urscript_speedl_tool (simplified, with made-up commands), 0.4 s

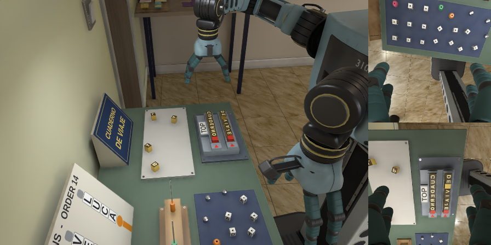R 64 438 802, 0 100 0, 100 0 8, 112, tips 18 -66 131, 19 66 131, -19 66 131, -19 -66 131. L 191 413 285, 0 100 0, -21 0 98, 112, tips 19 66 131, 19 -66 131, -19 -66 131, -19 66 131. Base. Camera 1504, -2 62 79, 100 3 0

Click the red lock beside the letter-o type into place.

halt
